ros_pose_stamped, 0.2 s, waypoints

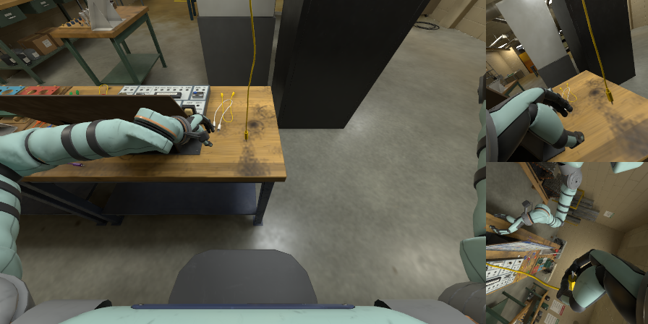R 504 -58 588, 72 51 -47, -58 82 0, 0, tips 15 33 90, 17 41 91, 6 38 52. L 473 102 208, 18 -35 -92, -98 -7 -17, 37, tips 13 -14 104, 20 -64 105, 5 -64 105. Base. Head 0 49. Camera 121 0 568, 58 0 -81, 0 -100 0
right_pose: {position: {x: 0.5043, y: -0.0584, z: 0.5876}, orientation: {x: -0.260, y: 0.818, z: 0.156, w: 0.489}}
right_gripper: {position: 0.0000}
right_thumb: {thumb_x: 0.0146, thumb_y: 0.0331, thumb_z: 0.0901}
right_index: {index_x: 0.0168, index_y: 0.0411, index_z: 0.0910}
right_middle: {middle_x: 0.0055, middle_y: 0.0377, middle_z: 0.0525}
left_pose: {position: {x: 0.4735, y: 0.1018, z: 0.2084}, orientation: {x: 0.705, y: -0.680, z: 0.189, w: 0.065}}
left_gripper: {position: 0.0373}
left_thumb: {thumb_x: 0.0126, thumb_y: -0.0142, thumb_z: 0.1044}
left_index: {index_x: 0.0197, index_y: -0.0640, index_z: 0.1054}
left_middle: {middle_x: 0.0054, middle_y: -0.0641, middle_z: 0.1051}
base: {forward: 0.0000, left: 0.0000, turn_left: 0.000}
head: {pan: 0.000, tilt: 0.851}

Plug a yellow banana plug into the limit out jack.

right_pose: {position: {x: 0.5043, y: -0.0578, z: 0.5876}, orientation: {x: -0.261, y: 0.818, z: 0.156, w: 0.489}}
right_thumb: {thumb_x: 0.0161, thumb_y: 0.0400, thumb_z: 0.0869}
right_index: {index_x: 0.0176, index_y: 0.0366, index_z: 0.0878}
right_middle: {middle_x: 0.0055, middle_y: 0.0376, middle_z: 0.0528}
left_pose: {position: {x: 0.5069, y: 0.0628, z: 0.1824}, orientation: {x: 0.706, y: -0.681, z: 0.186, w: 0.065}}
left_gripper: {position: 0.0295}
left_thumb: {thumb_x: 0.0127, thumb_y: -0.0206, thumb_z: 0.1044}
left_index: {index_x: 0.0196, index_y: -0.0597, index_z: 0.1054}
left_middle: {middle_x: 0.0054, middle_y: -0.0608, middle_z: 0.1051}
base: {forward: -0.0010, left: -0.0004, turn_left: 0.000}
head: {pan: 0.001, tilt: 0.849}
